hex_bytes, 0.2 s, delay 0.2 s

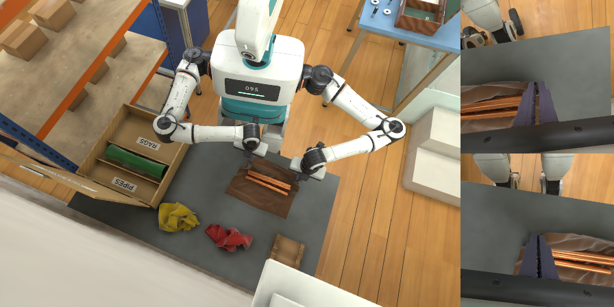R 66 1105 469, 3 100 7, 92 0 -38, 3. L 278 1116 379, 3 100 8, 92 1 -39, 7. Base. Camera 1983, -2 91 41, 100 2 0

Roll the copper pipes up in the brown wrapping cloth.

7487F87FF7E78B77FCFFA76E7F57F88188A4800F11800800800
